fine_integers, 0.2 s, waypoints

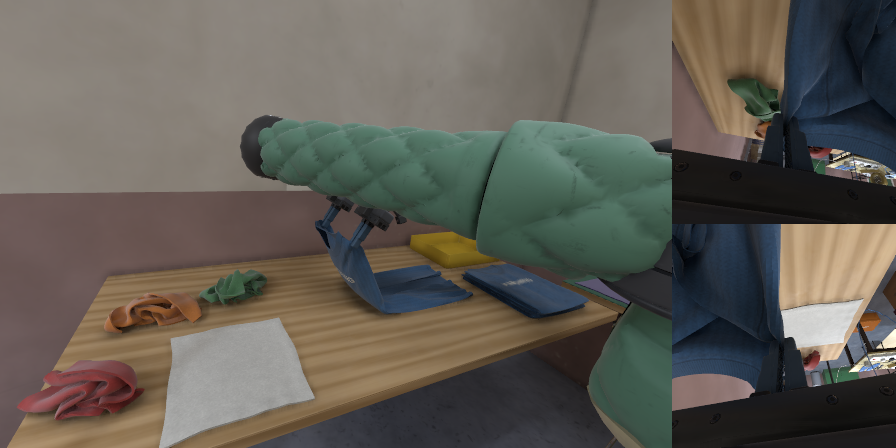R 711 206 245, 0 55 -84, -100 -8 -5, 4. L 912 215 243, 0 53 -85, -100 0 0, 4. Base. Camera 9 594 531, 87 -40 -28, -40 -91 7
71092,20630,24451,-19676,17984,5367,379,91239,21518,24284,-19091,19004,5509,437,0,0,0

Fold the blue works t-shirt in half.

71070,11697,25405,-18636,17123,6547,0,91331,12433,25330,-18060,17985,6802,0,-26,0,0
